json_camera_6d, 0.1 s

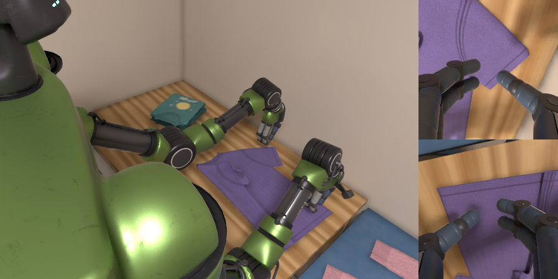R 323 192 955, -5 78 62, -82 33 -48, 20, tips 0 -19 146, 12 18 147, -12 18 147. L 218 -2 1185, -5 78 62, 71 -41 57, 19, tips 0 19 145, 12 -17 147, -12 -17 147. Base. Camera 819, 5 -78 -63
{"right": {"position": [0.323, 0.192, 0.955], "rotation": [0.576, 0.532, -0.620, -0.816, 0.327, -0.477], "gripper": 0.020, "thumb": [0.000, -0.019, 0.146], "index": [0.012, 0.018, 0.147], "middle": [-0.012, 0.018, 0.147]}, "left": {"position": [0.218, -0.002, 1.185], "rotation": [-0.698, -0.472, 0.538, 0.714, -0.407, 0.570], "gripper": 0.019, "thumb": [0.000, 0.019, 0.145], "index": [0.012, -0.017, 0.147], "middle": [-0.012, -0.017, 0.147]}, "base": [0.000, 0.000, 0.000]}

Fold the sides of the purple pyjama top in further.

{"right": {"position": [0.352, 0.192, 0.983], "rotation": [0.569, 0.535, -0.624, -0.821, 0.332, -0.464], "gripper": 0.020, "thumb": [0.000, -0.019, 0.146], "index": [0.012, 0.018, 0.147], "middle": [-0.012, 0.018, 0.147]}, "left": {"position": [0.236, 0.003, 1.208], "rotation": [-0.699, -0.471, 0.539, 0.714, -0.411, 0.566], "gripper": 0.020, "thumb": [0.000, 0.019, 0.145], "index": [0.012, -0.018, 0.147], "middle": [-0.012, -0.018, 0.147]}, "base": [0.000, 0.000, 0.000]}
